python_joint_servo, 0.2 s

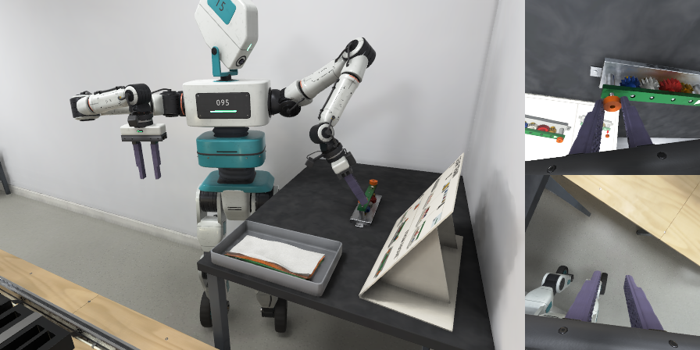R joints 94 51 -80 120 99 -100 67, 382 -204 183, 0 -1 -100, 4 -100 1, 40. L joints -30 131 -2 128 75 -66 -31, 328 492 90, 1 54 -84, -100 2 0, 29. Torso joints 393. Base. Camera 1315 287 538, -93 -12 -35, -11 99 -3
right.servo_j([1.645, 0.896, -1.400, 2.087, 1.720, -1.751, 1.169])
right.gripper.move(0.040)
left.servo_j([-0.524, 2.294, -0.038, 2.241, 1.309, -1.151, -0.538])
left.gripper.move(0.029)
torso.move(0.393)
base.move(0.000, 0.000, 0.000)

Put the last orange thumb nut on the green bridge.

left.servo_j([-0.533, 2.293, -0.035, 2.239, 1.305, -1.149, -0.533])
left.gripper.move(0.000)
